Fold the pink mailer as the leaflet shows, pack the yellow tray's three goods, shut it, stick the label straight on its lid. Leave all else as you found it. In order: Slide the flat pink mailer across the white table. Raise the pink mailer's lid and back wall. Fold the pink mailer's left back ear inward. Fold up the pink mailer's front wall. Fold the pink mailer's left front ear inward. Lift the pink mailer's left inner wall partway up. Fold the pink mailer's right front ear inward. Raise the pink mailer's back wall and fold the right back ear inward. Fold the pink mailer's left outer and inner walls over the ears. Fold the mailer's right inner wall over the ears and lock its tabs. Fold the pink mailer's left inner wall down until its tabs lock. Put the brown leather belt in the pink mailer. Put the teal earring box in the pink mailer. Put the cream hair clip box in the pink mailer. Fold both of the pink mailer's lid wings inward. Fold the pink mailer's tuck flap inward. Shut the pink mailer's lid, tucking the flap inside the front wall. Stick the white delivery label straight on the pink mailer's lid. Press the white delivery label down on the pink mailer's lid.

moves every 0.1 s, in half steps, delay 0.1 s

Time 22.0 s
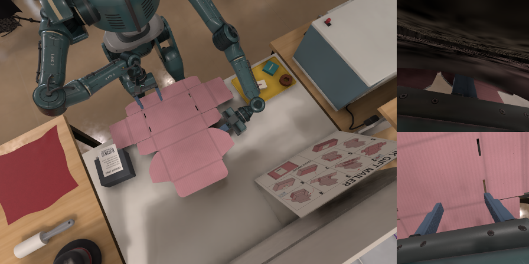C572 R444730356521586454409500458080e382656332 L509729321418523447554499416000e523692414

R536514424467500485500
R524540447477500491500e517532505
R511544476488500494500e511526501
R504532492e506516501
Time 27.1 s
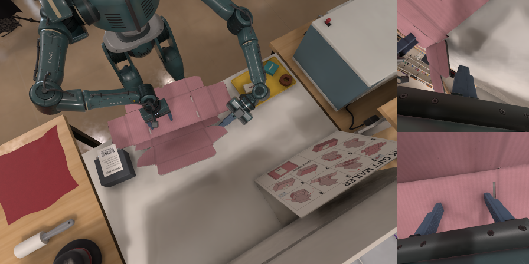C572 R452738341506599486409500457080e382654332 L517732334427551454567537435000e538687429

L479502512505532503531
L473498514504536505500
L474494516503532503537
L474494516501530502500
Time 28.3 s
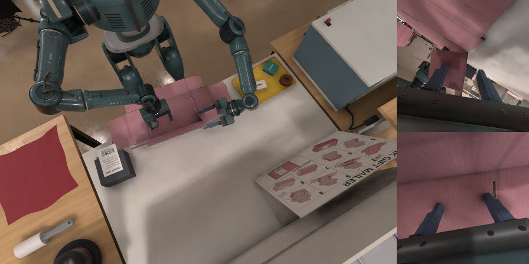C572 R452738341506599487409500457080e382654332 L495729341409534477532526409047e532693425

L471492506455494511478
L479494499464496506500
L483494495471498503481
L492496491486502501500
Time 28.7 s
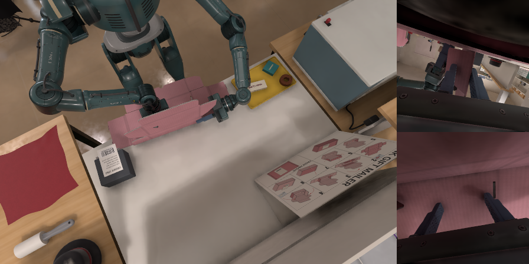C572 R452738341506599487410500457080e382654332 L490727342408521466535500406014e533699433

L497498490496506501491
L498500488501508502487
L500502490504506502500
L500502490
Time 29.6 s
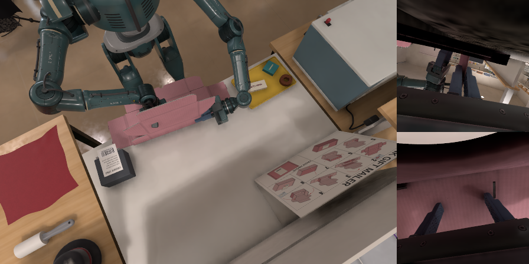C572 R452738341506599486409500458080e382654332 L490727340407520471530502405006e530698428

L503500500
L511500504
L545494515
L581486527
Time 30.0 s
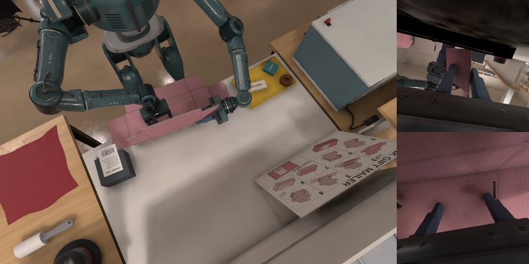C572 R452738341506599487410500457080e382654332 L491726341407521471530501405032e532697430

L592480541500498497500
L578480555499498493468
L537486568497496487500e549484589
L497494575496492483500e547484611
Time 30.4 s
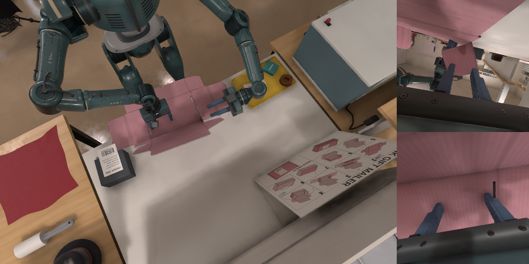C572 R452738341506599487410500457080e382654332 L508722351408524469532499405022e540694441

L468498581496490480500e540480619
L442504581495490475500
L419514581494490474500
L402520580493488472500
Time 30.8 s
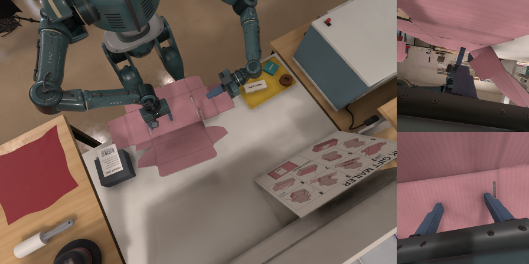C572 R452738341506599487410500457080e382654332 L499722368416537462538491408000e547689465

L396522575493488472500
L398522565491488476500
L403522558488488482500e504478527
L417520547486490486500e503488513
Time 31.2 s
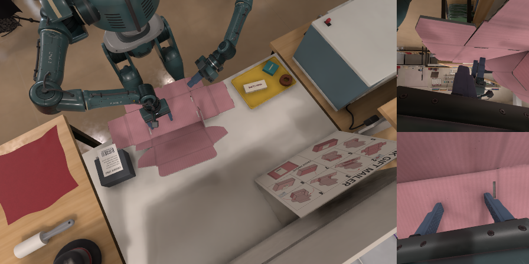C572 R452738341506599486410500457080e382654332 L479727384428550452543478413000e548683477

L431516538488494489500e495508509
L440516531491494492500e480538519
L442522530491492492500e464562532
L441548520492492494500e447582530
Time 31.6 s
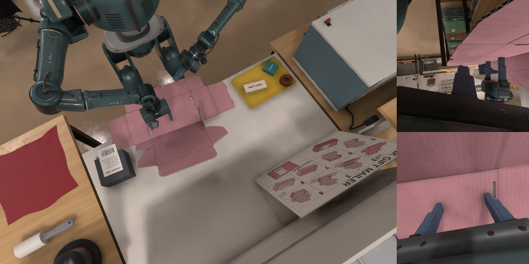C572 R452738341506599487410500457080e382654332 L464731392435550444546467417000e545690481

L444572510493494495500
L464556503
L487524500
hold
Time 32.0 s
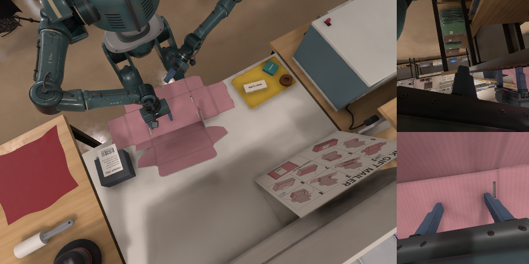C572 R452738341506599487410500457080e382654332 L454741395438550439547462420000e536701484

hold
L502500499
hold
L504504489
L510512471
L512502464
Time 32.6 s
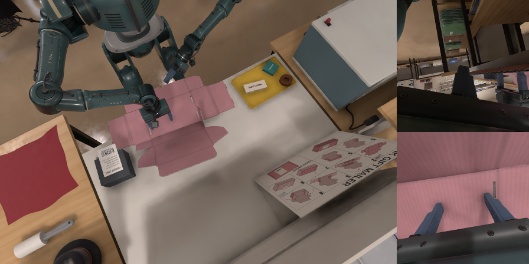C572 R452738341506599486410500457080e382654332 L455742392438550440547462420000e536702482

L510474471
L508450475
L510442468500500500500
L512444461501502502500
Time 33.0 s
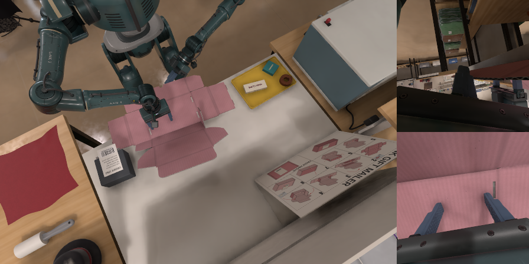C572 R452738340507599486409500458080e382654332 L456736389438551440547463420000e539700478

L517448455501502502500
L522458448506504498500
L530472445515506493500e521476431
L537480444526508487500
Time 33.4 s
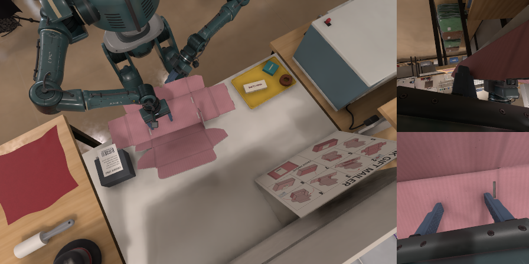C572 R452738340507599486409500458080e382654332 L460726381436553444544466417000e543696468

L541484446537508483500
L540488447539506481500
L543496445536504481500
L540510444530502480500
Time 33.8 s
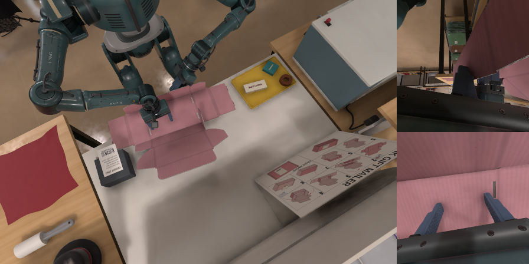C572 R452738340507599486409500458080e382654332 L468724370442574466536485408000e544691449

L533522445523500481500
R495524507504498502500 L525530454516500485500
L516530472507498489500
L512530480
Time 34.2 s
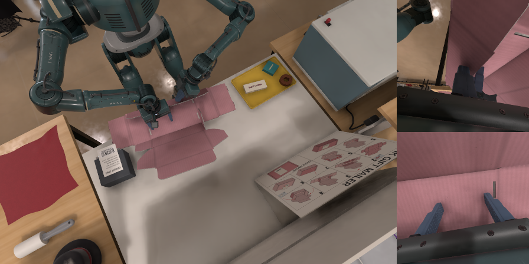C572 R452738340507599486409500458080e382654332 L472727362449583476533494406000e541690437

L510536487
L510538487502498496500
hold
L502514506500498500500
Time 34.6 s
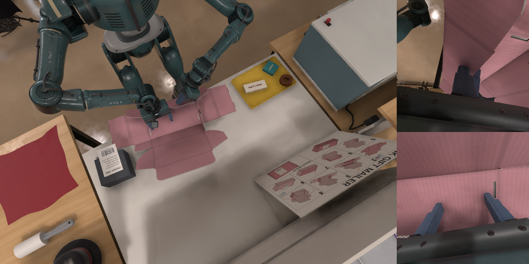C572 R452738340507599485409500458080e382654332 L472729361450583476533492406000e540691437

L493482529494498508500
L480464560486498514500
L469466585477498519500e529496595
L477482596487500513500
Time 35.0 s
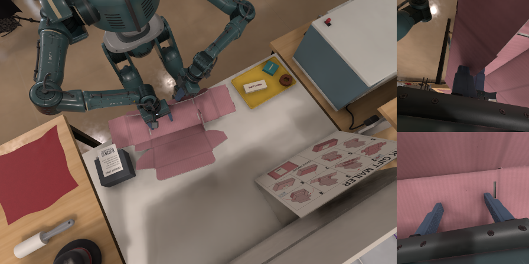C572 R452738340507599486409500458080e382654332 L468723372443575466536486408000e544691450

L504494603513502503500
L533504597530502496500
L553516584538502492500
L570530561538504490500
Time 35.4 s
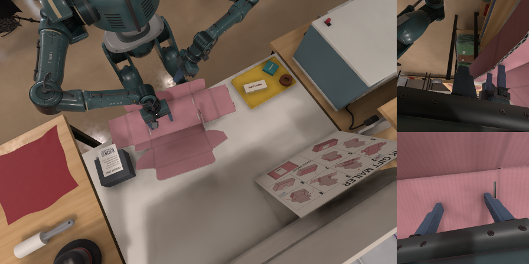C572 R452738340507599486409500458080e382654332 L473724391444580478535499406000e549684463

L585544541540504488500
L573540523532502492500
L540522511
hold
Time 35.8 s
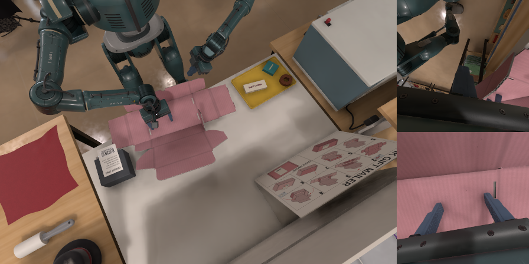C572 R452738340506599486409500458080e382654332 L486730397448585495534516407000e550681466

L502502499502500499500
hold
hold
L518500475492502496514
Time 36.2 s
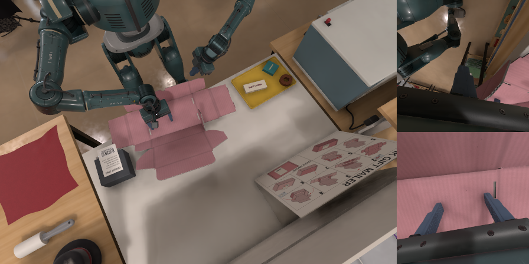C572 R452738340506599486409500458080e382654332 L487730398448585496534517408000e550681466

L535498451485506491518
L543496442481506490500
L540496444481506490522
L527496454487504493500
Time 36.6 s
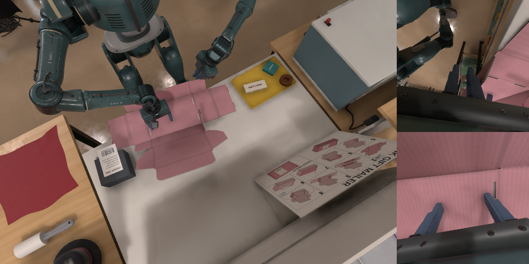C572 R452738340506599486409500458080e382654332 L494729387453588488531503405027e550681462

L512494467493500495523
L499492477
L494490479499500498521
L487490477
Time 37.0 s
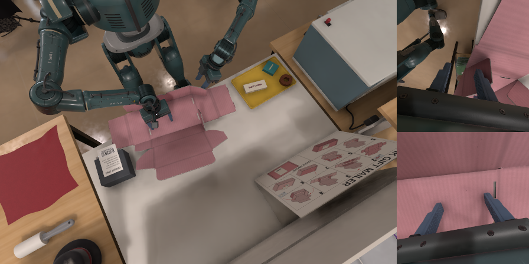C572 R452738340507599486409500458080e382654332 L495728383455588486531500405054e550682458

L477490475500500500512
L460492473
L446494472
L438498481e487510456
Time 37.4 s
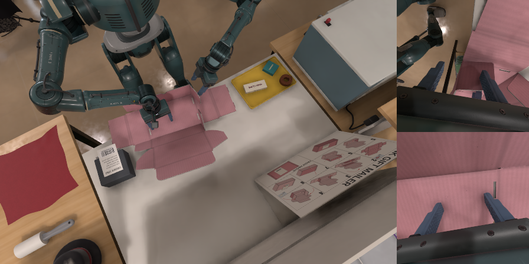C572 R452738340506599486409500458080e382654332 L488726377456588485530500405070e547684450

L436506488500500503485
L450520476
L466532461500500500460
L483524470500500500460
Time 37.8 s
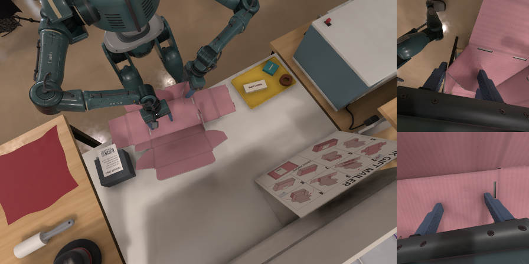C572 R452738340507599486409500458080e382654332 L477729372455588485530500405047e544688442

L494512489500500500460
L500504503500500500462
L499502506
L501502504
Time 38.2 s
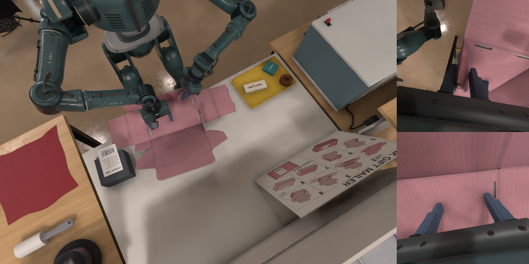C572 R452738340507599486409500458080e382654332 L476730371455588486530500405016e543689441

hold
L503502497
L503502497
hold
L503502497
hold
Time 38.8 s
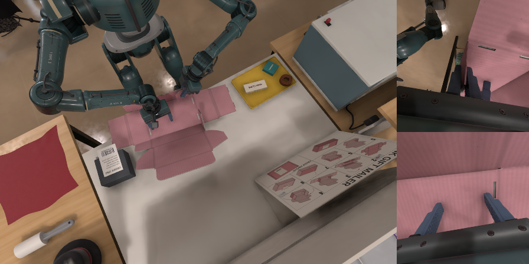C572 R452738340507599486409500458080e382654332 L476730372455588486531500405009e543689441

hold
R493518511504492502500 L497502505500496500500
R493514513504488502500 L490502513500490500500
R493512516503484503500 L484502518500488500500
R493512516501484502500 L482500520500488500500
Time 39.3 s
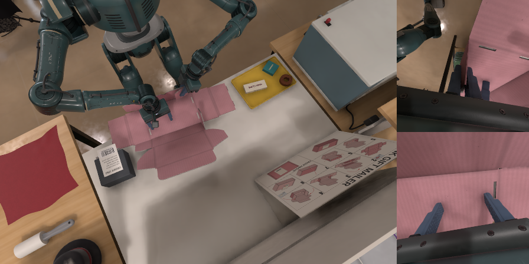C572 R452738341507599487412500453080e381654332 L474730374456588482536499407009e543689443

R494512515503484500500 L484502518501488502500
R496514514501486502500 L484502515501488502500
R498518510 L490500510
R498524507 L495500504503498500531
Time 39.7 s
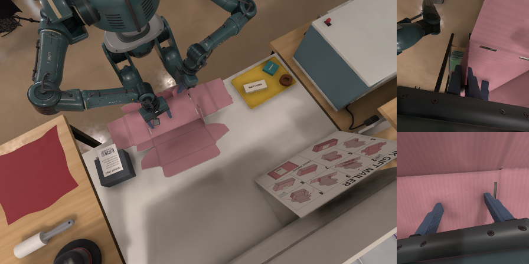C572 R451738343509599487416500445080e380654332 L471730377458588478544498410009e543690445

L505496496
R497524505 L511494488
L515492483
L517484486497504497500
